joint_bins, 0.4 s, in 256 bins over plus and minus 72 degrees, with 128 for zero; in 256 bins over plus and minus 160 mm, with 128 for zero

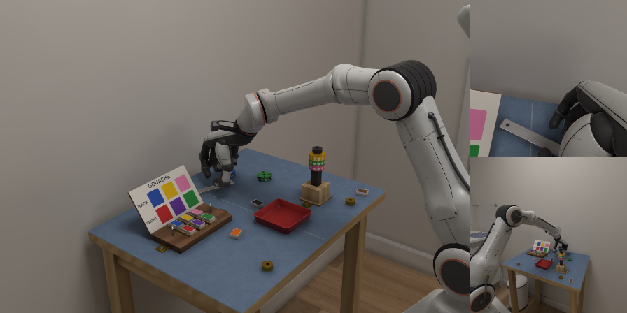R joints -3 26 88 -2 31 5, 786 87 27, 4 23 -97, 98 -18 0, 21, tips 24 37 155, 24 96 157, 9 62 105, -14 57 94, -31 56 85. Torso joints 340. Camera -340 874 739, 72 -56 -42, -62 -78 -3

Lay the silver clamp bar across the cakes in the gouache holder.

126 132 126 128 125 130 22 128 130 128 129 123 128 128 128 128 128 128 128 128 128 128 128
